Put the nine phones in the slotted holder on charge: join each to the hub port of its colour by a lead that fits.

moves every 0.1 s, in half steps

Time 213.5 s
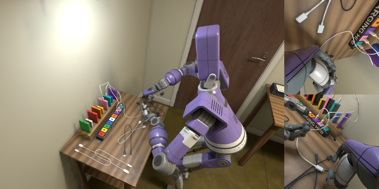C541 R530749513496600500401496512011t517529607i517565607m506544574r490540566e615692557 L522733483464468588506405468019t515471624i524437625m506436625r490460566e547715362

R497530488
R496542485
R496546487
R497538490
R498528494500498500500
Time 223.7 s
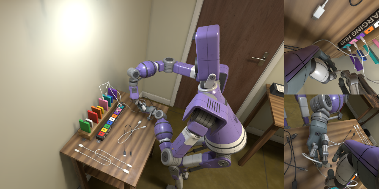C541 R505726491494595531518532407013t517528607i517567607m506543574r490540566e565670532 L512729491434461564517409461001t515460624i524444625m506444625r490457556e562732381

R488460522
R492476515
R497492505
hold
hold
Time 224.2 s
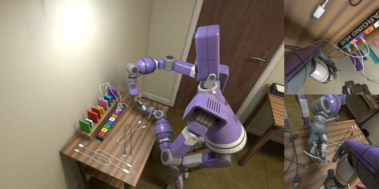C541 R504721494494595531517532407013t517528607i517567607m506543574r490540566e564667532 L512729491434461564517409461001t515460624i524444625m506444625r490457556e562732381

R512502513499506502500
R525506530495516504500 L500498500501500498500
R542512555490528503500 L497494503504500491500
R556516567486536502500 L491488507510498483500
R566518579483542505500e603516587 L486480510517494470500
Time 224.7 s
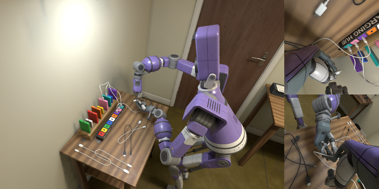C541 R513723505497597525497525403013t517528607i517567607m506543574r490540566e575670544 L511728491430464561509410457001t515460624i524444625m506444625r490457556e561732381

R571518584481546505500e619514583 L483472515522492461500
R574518587481546505500e624510571 L478466517526490453500
R574520585480546503500 L476464517528490451500
R574520587481548505500 L473462516529490448500
R572520586483546505500 L475464515528492451500
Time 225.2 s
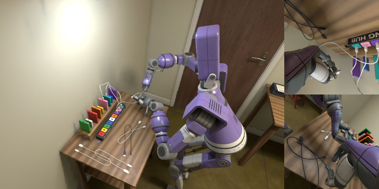C541 R532728526499600509457508410013t517528607i517567607m506543574r490540566e607673561 L504720495414484548478426437001t515460624i524444625m506444625r490457556e557731390

R568518581483542505500 L475462515528492451500
R562518574485540504500 L473462516527490449500
R550514561488532503500 L471462516529490448500e488494547
R537510544492522500500 L471462516529490448500e476486540
R519504522494512502500 L466464518529490448500e461474530
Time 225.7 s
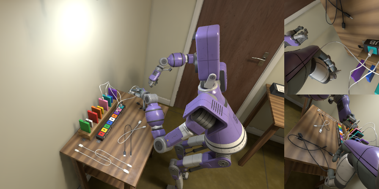C541 R545732541498600499433498426013t517528607i517567607m506543574r490540566e631672564 L497711498409513540458459419001t515460624i524444625m506444625r490457556e552729400

R506502507 L454468521528492451500e445464520
R500500500500500500500 L435478529528492451500e439454519
L415484536528492451500e437448526
L402494542525492456500e440442529
L398502545521494463500e442438531
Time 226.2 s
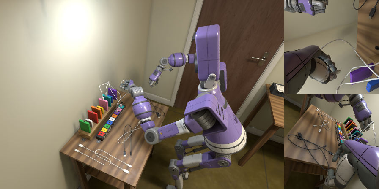C541 R545732542498600498433497426013t517528607i517567607m506543574r490540566e632671564 L478708507418541540455498411001t515460624i524444625m506444625r490457556e537717406

L411512538516494475500e448440523
L427520529510496483500e464452520
L445526520504498493500e481468520
L463526515501500498500
L480520510
